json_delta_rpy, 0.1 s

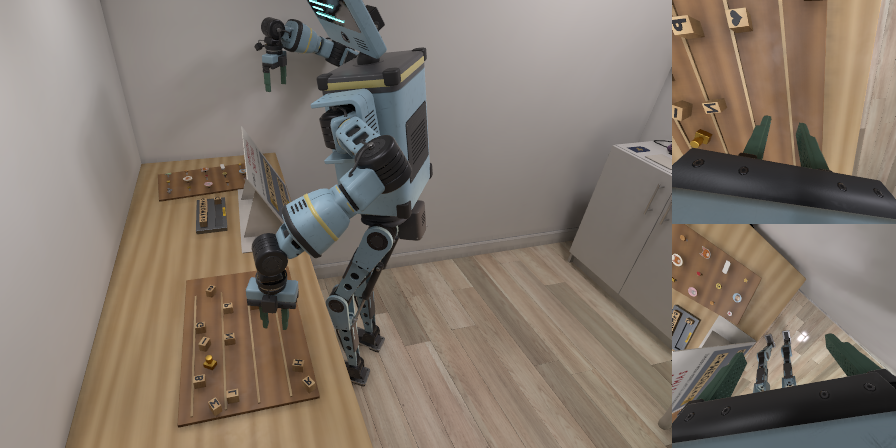R 481 -185 356, 0 0 -100, 0 -100 0, 110. L -16 699 77, 0 0 -100, -95 -32 0, 36. Base. Camera -423 1307 849, 32 -77 -56, -92 -40 2

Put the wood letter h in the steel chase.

{"left": {"position": {"x": -21.2, "y": 12.4, "z": -4.4}, "rotation": {"roll": 0.2, "pitch": 0.3, "yaw": -0.2}}}
